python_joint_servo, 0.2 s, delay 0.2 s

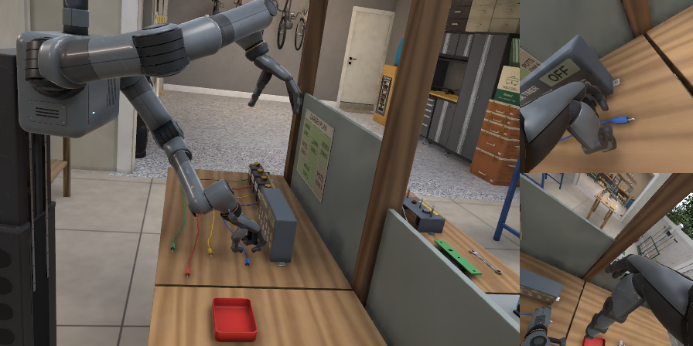R joints 95 44 -62 86 -111 88 -119, 585 21 511, 0 0 -100, 100 0 0, 96, tips 17 -13 122, 29 106 123, 6 107 125, -18 107 121. L joints 31 22 -67 77 1 -75 104, 562 79 32, 0 -4 -100, -84 -54 2, 15, tips 17 -25 108, 26 -68 109, 6 -44 75, -13 -40 67. Torso joints 868. Base. Camera 588 -1210 705, -1 95 -30, 99 5 13
right.servo_j([1.659, 0.774, -1.076, 1.508, -1.944, 1.536, -2.084])
right.gripper.move(0.096)
right.move_thumb(0.017, -0.013, 0.122)
right.move_index(0.029, 0.106, 0.123)
right.move_middle(0.006, 0.107, 0.125)
right.move_ring(-0.018, 0.107, 0.121)
left.servo_j([0.543, 0.392, -1.176, 1.351, 0.025, -1.307, 1.817])
left.gripper.move(0.015)
left.move_thumb(0.017, -0.025, 0.108)
left.move_index(0.026, -0.068, 0.109)
left.move_middle(0.006, -0.044, 0.075)
left.move_ring(-0.013, -0.040, 0.067)
torso.move(0.868)
base.move(0.000, 0.000, 0.000)

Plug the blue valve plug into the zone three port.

left.servo_j([0.550, 0.335, -1.190, 1.228, 0.013, -1.251, 1.849])
left.move_thumb(0.017, -0.024, 0.108)
left.move_middle(0.006, -0.043, 0.075)
left.move_ring(-0.013, -0.040, 0.066)
